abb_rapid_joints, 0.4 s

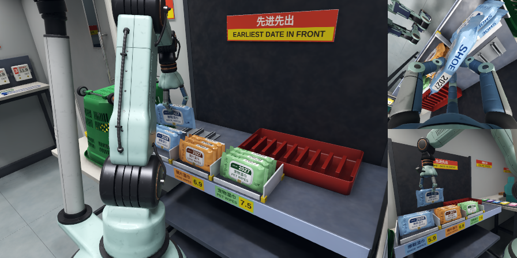R joints -38 7 99 -8 66 27, 351 259 208, 1 -1 -100, 97 24 0, 27, tips 0 -23 147, 17 11 146, -18 11 146. Torso joints 173. Base. Camera -287 -429 556, 66 62 -43, 65 -75 -8
MoveAbsJ [-38.1,6.8,98.8,-8.2,66.1,27.2], vmax, fine, tool0;
g_MoveTo 26.7;
Set_thumb [0.0,-22.5,147.3];
Set_index [17.3,10.7,146.2];
Set_middle [-17.9,11.3,146.0];
Set_torso [172.6];
Set_base [0.0,0.0,0.0];

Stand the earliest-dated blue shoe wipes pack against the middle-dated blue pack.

MoveAbsJ [-47.0,13.3,97.4,-9.0,62.0,48.4], vmax, fine, tool0;
g_MoveTo 24.9;
Set_thumb [0.0,-20.6,146.7];
Set_index [17.6,9.6,146.0];
Set_middle [-18.1,10.1,145.8];
Set_base [-0.2,0.1,0.0];
